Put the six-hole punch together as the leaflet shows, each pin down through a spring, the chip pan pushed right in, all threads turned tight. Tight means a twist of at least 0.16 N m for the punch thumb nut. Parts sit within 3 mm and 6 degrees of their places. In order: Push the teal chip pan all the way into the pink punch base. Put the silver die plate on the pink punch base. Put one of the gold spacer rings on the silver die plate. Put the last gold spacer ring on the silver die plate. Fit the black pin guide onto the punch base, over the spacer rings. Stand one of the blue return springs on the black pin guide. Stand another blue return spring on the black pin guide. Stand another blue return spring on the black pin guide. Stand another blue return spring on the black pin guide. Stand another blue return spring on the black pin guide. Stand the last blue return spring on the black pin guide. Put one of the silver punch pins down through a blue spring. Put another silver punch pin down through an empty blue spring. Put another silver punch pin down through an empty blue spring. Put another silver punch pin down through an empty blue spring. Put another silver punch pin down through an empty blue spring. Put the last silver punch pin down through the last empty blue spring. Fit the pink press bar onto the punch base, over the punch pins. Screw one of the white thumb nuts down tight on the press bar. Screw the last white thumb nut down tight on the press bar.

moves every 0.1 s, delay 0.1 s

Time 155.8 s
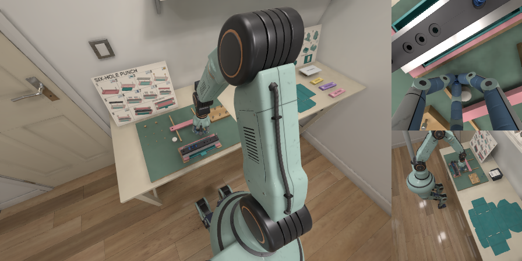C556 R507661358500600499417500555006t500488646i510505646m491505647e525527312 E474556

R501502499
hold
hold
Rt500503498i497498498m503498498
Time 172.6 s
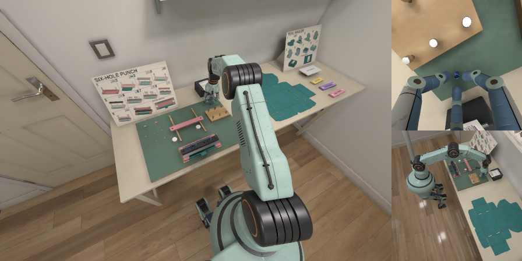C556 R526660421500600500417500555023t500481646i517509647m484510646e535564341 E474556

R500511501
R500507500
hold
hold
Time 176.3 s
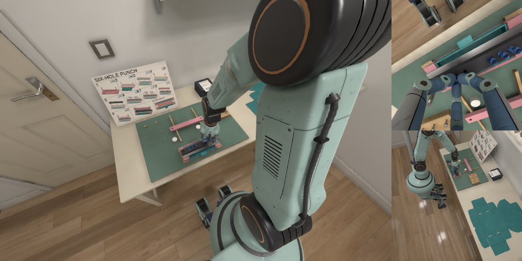C556 R516650339500600500417500555006t500489646i509505646m490505646e532514294 E474556

hold
hold
R499502501
R499503501
R499503501
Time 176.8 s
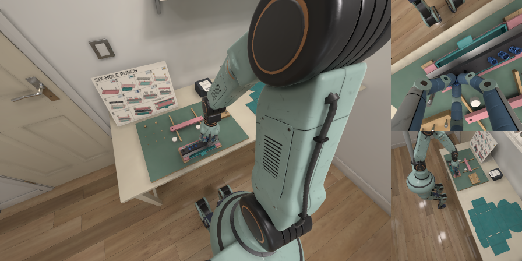C556 R516650339500600500417500555006t500489646i509505646m490505646e532514295 E474556

R500503500
hold
hold
R500500501
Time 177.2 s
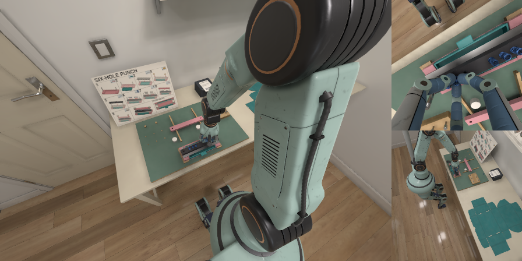C556 R516651339500600500417500555006t500489646i509505646m490505646e531514296 E474556

R499500501t500508496i490494494m509493494
R499501500
hold
R500500499
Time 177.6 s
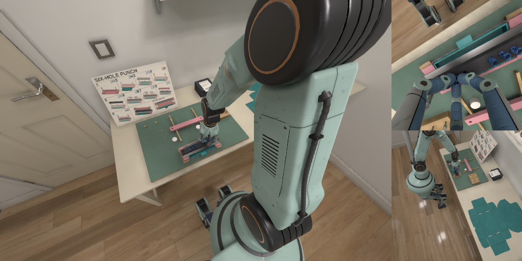C556 R516651339500600500417500555006t500489646i509505646m490505646e531515296 E474556

R501500499
R501501500
hold
hold
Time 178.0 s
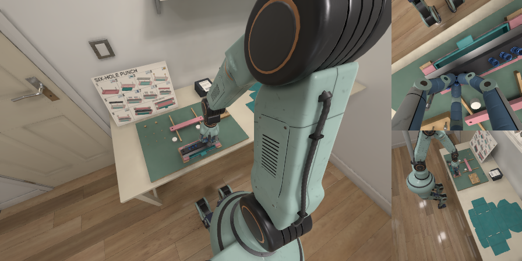C556 R516652339500600500417500555006t500489646i509505646m490505646e531515296 E474556

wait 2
Rt500504498i495497497m505497497
Rt500501500i499500500m501500500
Rt500498500i502501500m498501500
Rt500496500i503502500m497502500
Rt500493500i507504500m494503500
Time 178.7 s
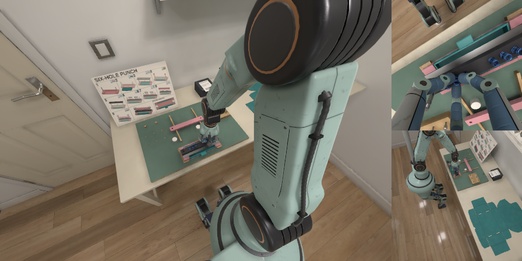C556 R516652339500600500417500555011t500487646i511506646m488506646e531515296 E474556

Rm495503500
Ri504502500m497502500
hold
R500495502500501500500
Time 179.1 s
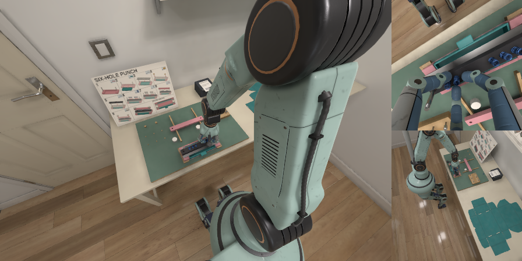C556 R516651339500600500417500555022t500481647i516509647m483509646e531515296 E474556

R500484505
R500482518500503500500
R499490536500506500500
R499499549500509500500
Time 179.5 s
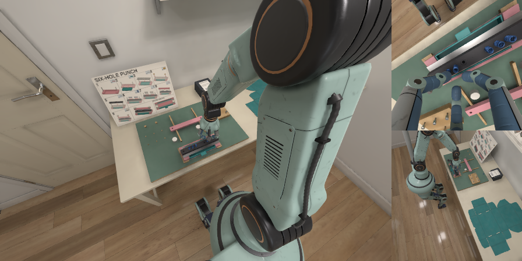C556 R516646348500600500420500559022t500481647i516509646m483509646e532515297 E474556

R500503553500510500500
R500504552500509500500
R500504551501509500500
R500504551501509500500
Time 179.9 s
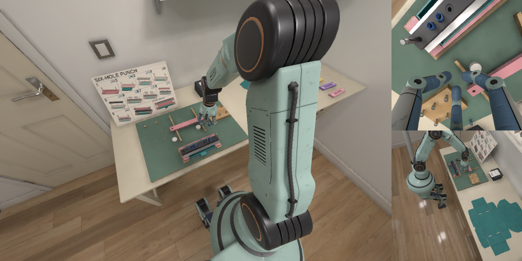C556 R516647371500600499429500571022t500481647i516509646m483509646e531524310 E474556

R500504552501509500500
R500505552501509500500
R500505551501509500500
R499504550501509500500
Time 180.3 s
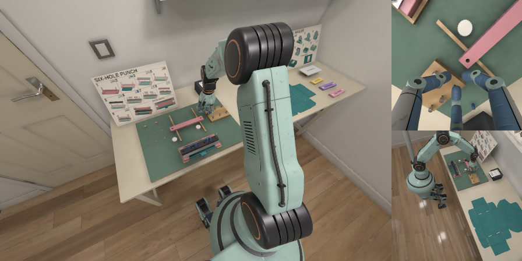C556 R515649394500600499440500580022t500481647i516509646m483509646e530537324 E474556

R499504551501509500500
R500504551501509500500
R500505552501509500500
R500509544501508500500
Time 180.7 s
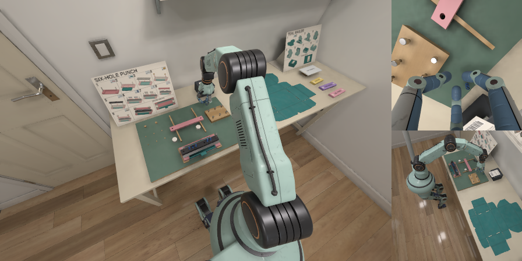C556 R515651416500600499451501587022t500481647i516509646m483509646e530556337 E474556

R500517532501506500500
R500516518
R500508507
hold
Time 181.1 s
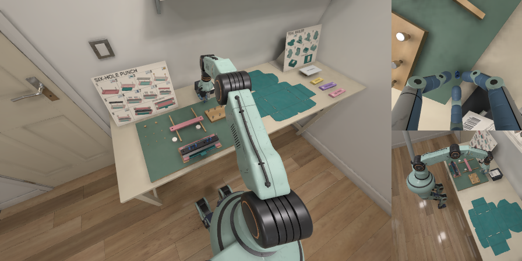C556 R515657425500600499456501590022t500481647i516509646m483509646e530571343 E474556

hold
hold
hold
R500507501
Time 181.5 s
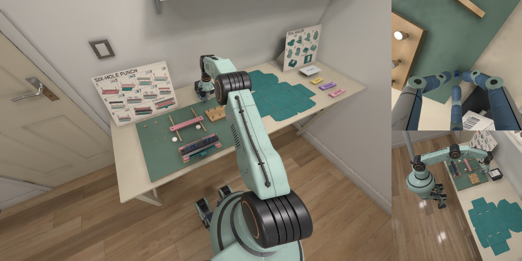C556 R515657425500600500456500590022t500481647i516509646m483509646e530571343 E474556

R501514502500500501500
R501515502
R500511501
R500506500
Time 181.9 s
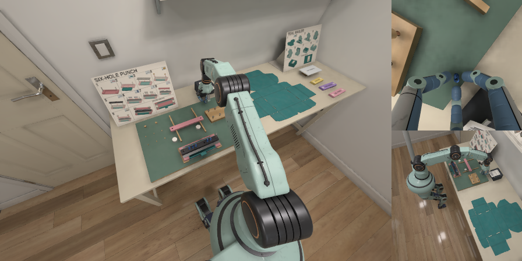C556 R515662426499600500456500590022t500481647i516509646m483509646e531574344 E474556

hold
hold
R500500500t500505500i496498500m504498500
hold
Rt500505500i496498500m504498500
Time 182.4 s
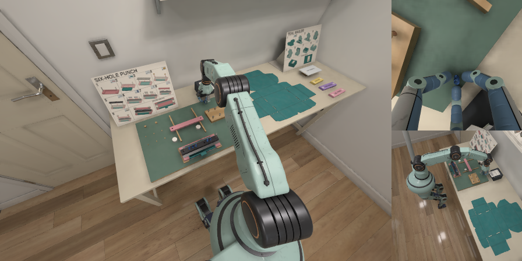C556 R516663426499600500456500590018t500484647i515509647m485508646e531574344 E474556

Rt500505500i496497500m504498500
Rt500505500i496497500m504498500
Rt500505500i496497500m504498500
Rt500501499i498499499m501500499
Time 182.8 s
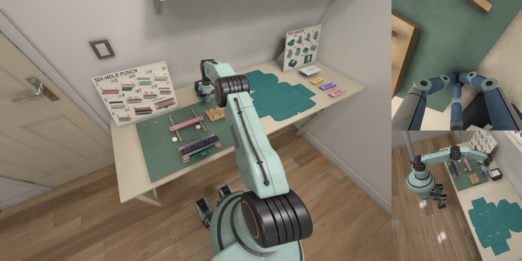C556 R516663426499600500456500590009t500489647i511506647m489506647e531574344 E474556

Rt500504497i494497496m505497496
Rt500507496i490495494m509494494
Rt500508496i489494493m511494494
R500493498
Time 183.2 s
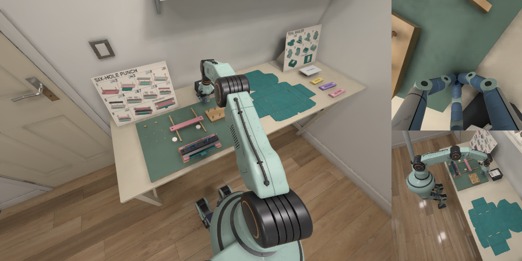C556 R516663426499600500456500590006t500490646i510505646m489506646e531574344 E474556

R499480493500499500500
R499474481500497500500
R498478464500494500500i490496495
R498483451500492500500
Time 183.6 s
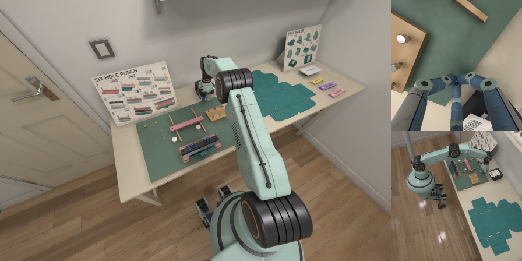C556 R515655420499600500453499588006t500490646i509505646m490506646e530557337 E474556

R498488446499491499500
R497491445499491499500
R497492446499491500500
R498492446499491500500
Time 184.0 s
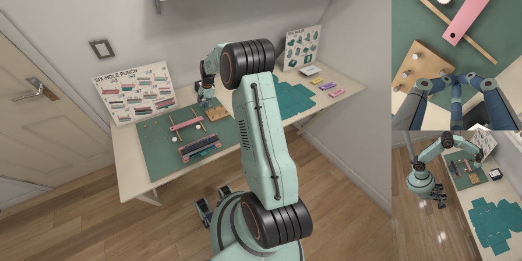C556 R514650396500600501442499581006t500490646i509505646m490506646e530536323 E474556

R498492445499490500500
R497493446499490500500
R497493446499491500500
R497492446499491499500
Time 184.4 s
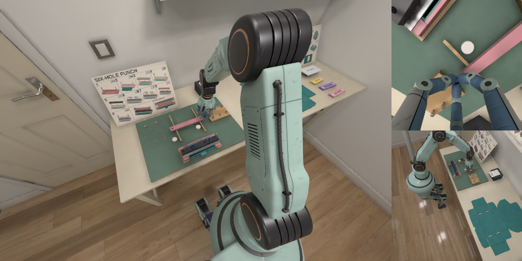C556 R513646372499600501430499572006t500490646i509505646m490506646e530522308 E474556

R498492446499491499500
R498494446499491500500
R497497446498491500500
R498506456498492500500
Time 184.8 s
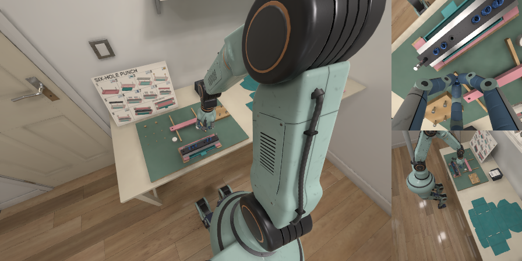C556 R512643348499600501421499562006t500490646i509505646m490506646e532513293 E474556

R498520472499495500500
R499522487499498500500
R500511495
R500502499
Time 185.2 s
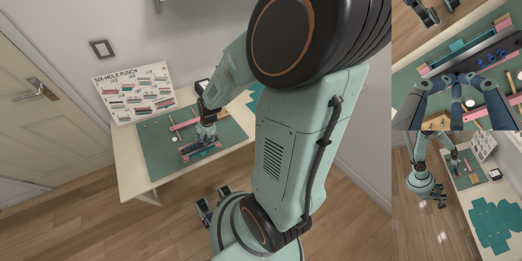C556 R512650337500600500417500556006t500490646i510505646m490506646e531514293 E474556

R500500500
hold
hold
hold
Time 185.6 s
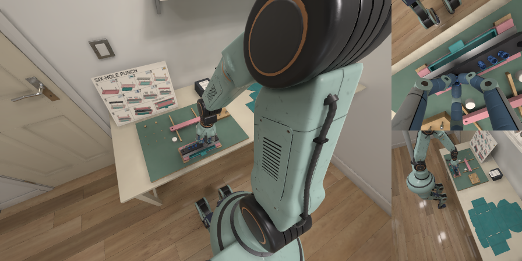C556 R512650337499600500417500556006t500490646i509505646m490506646e531514294 E474556

R500501499
R499503499
R499504500
R500503500
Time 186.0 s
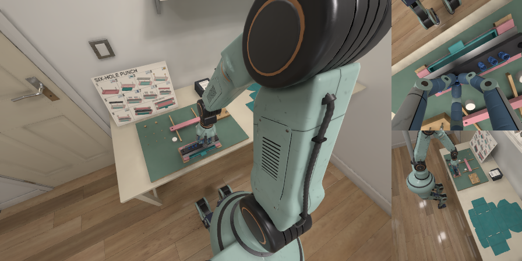C556 R512651337499600500417500556006t500490646i510505646m490506646e530514295 E474556

hold
R501501501
R500500501
R499500500
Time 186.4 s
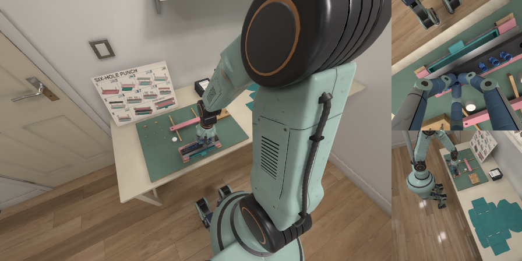C556 R512651337499600500417500556006t500490646i510505646m490506646e530514295 E474556

hold
hold
R500500499
R501501499
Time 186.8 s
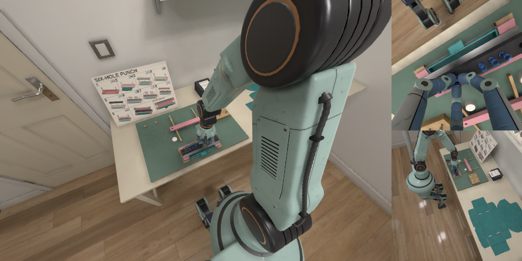C556 R512651337499600500417500556006t500490646i510505646m490506646e530514295 E474556

hold
R500501501500500499500
hold
hold
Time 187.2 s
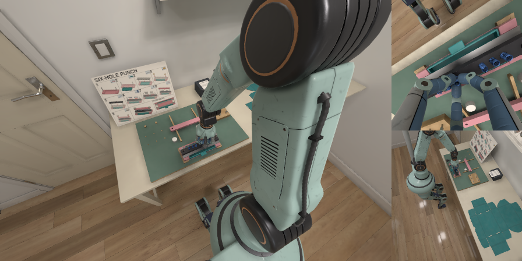C556 R512652337500600500417500556006t500490646i509505646m490506646e530515295 E474556

hold
Rt500504498i494498497m505497497
Rt500499500i499500500m501500500
Rt500498500i502501500m498501500
Rt500496500i504502500m497502500
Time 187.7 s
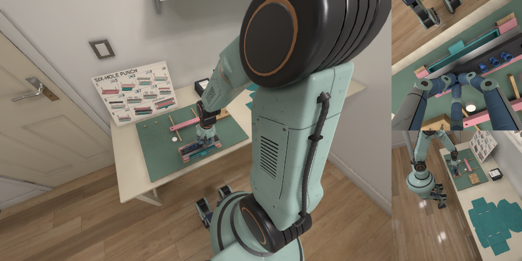C556 R512652337500600500417500556008t500489646i510506646m489506646e530515295 E474556

Rt500493500i506503500m494503500
Ri505503500m495503500
Rm498502500
hold
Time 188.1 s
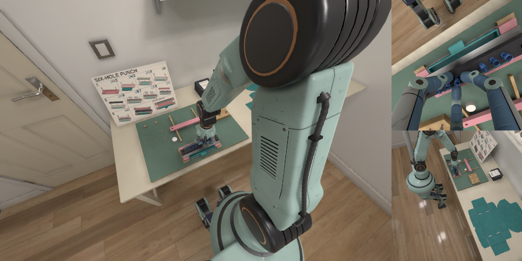C556 R512652337500600500417500556021t500482646i516509646m484509646e530515295 E474556

R500494501500499500500t500499500
R501484504500497500500
R505482516500490500500
R511491533500480500500
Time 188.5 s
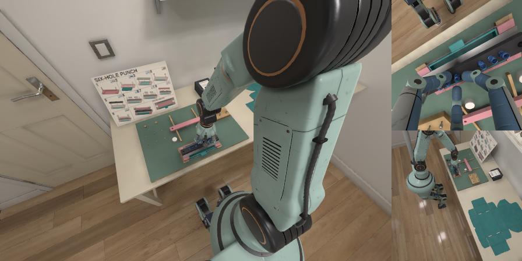C556 R512647339500600500415500553022t500481646i516509646m484510646e531513293 E474556

R514500544500473500500
R516503548500470500500
R516504547501470500500
R515504547501470500500
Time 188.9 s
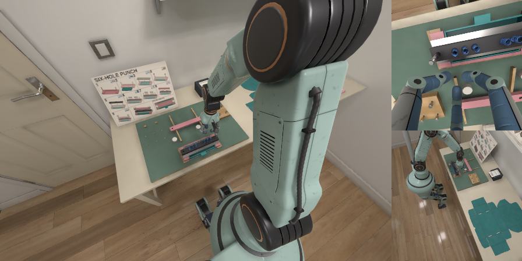C556 R518647357500600499401500515022t500481646i516509646m484510646e532519304 E474556

R515505548501470499500
R516505549501470499500
R514507542501473500500
R510510530501480500500
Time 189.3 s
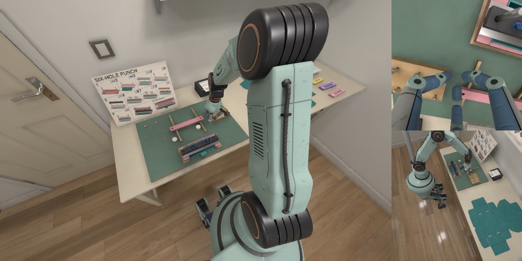C556 R525649378500600499405500470022t500481646i516509646m484510646e534528317 E474556

R506509519501488500500
R503505508501495500500
hold
hold
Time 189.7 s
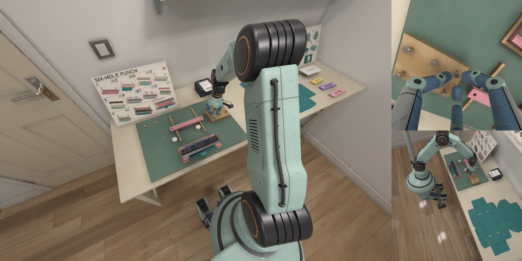C556 R527652385500600500410500456022t500481646i516509646m484510646e535532320 E474556

R499500500
hold
R500500500
R501503500
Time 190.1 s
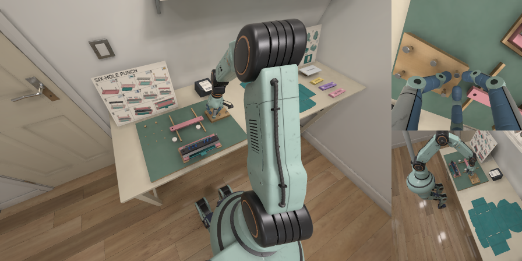C556 R527652385500600500410500456022t500481646i516509646m484510646e535532320 E474556

R501509500
R500512500
R500512500
R500509499
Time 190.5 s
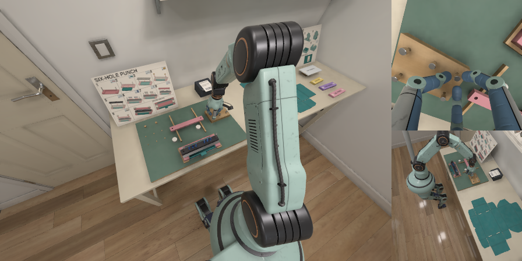C556 R527656385500600500410500456022t500481646i516509646m484510646e535534322 E474556

hold
R500501500
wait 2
Rt500504500i496498500m503498500
hold
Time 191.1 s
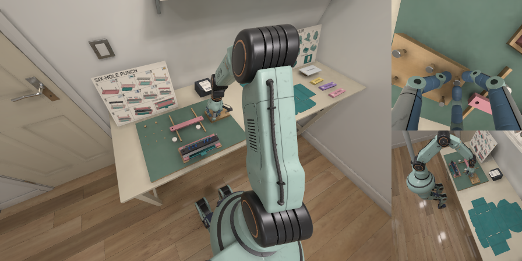C556 R527658385500600500410500456022t500481646i516509646m484510646e535534323 E474556

Rt500504500i496498500
Rt500504500i496498500m503498500
Rt500504500i496498500
Rt500504500i496498500m503498500
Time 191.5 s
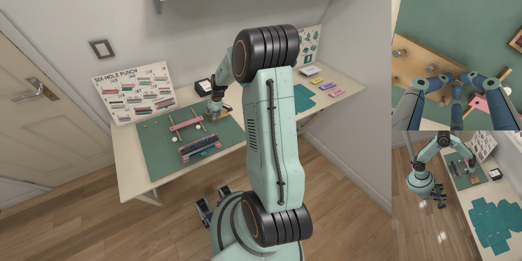C556 R527658385500600500410500456012t500487646i512507647m488507646e535534323 E474556

Rt500499500i501500500m503498500
Rt500502499i497498498m502499499
Rt500505497i493496496m505497497
Rt500507496i491495495m506496496
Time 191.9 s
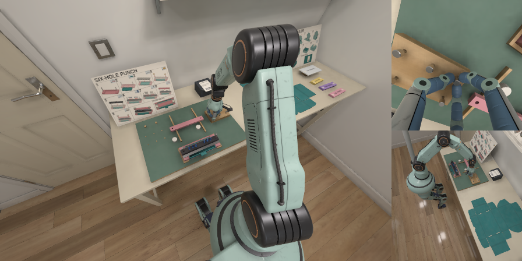C556 R527658385500600500410500456010t500487647i511506647m489507646e535534323 E474556

R500492500t500506497i492496496
R500479499
R493474488
R482480470
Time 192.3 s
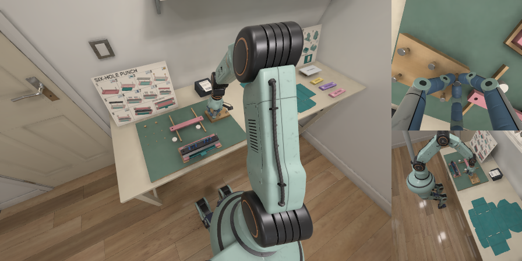C556 R527652384500600500410500456008t500488646i510506646m489506646e534530318 E474556

R473485458
R471488454
R471489454t500507497i492495495m508496496
R471490454t500508497i491494495m509495495
